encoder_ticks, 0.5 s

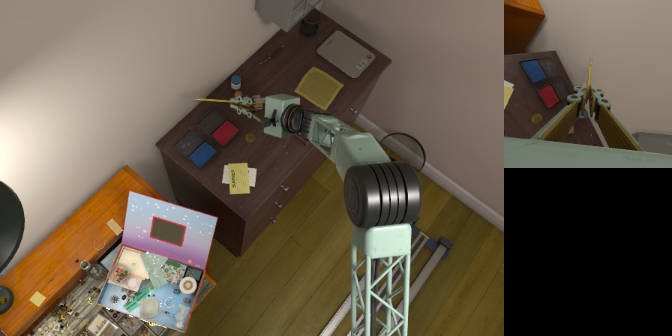R joints 26 46 94 101 38 -8, 1050 -278 278, 80 28 -53, 60 -39 70, 6. Torso joints 146. Base. Camera 401 176 1561, 30 -26 -92, -55 -84 6
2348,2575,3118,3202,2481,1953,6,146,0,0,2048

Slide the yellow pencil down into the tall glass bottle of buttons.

2334,2552,3143,3202,2494,1857,0,146,0,0,2048
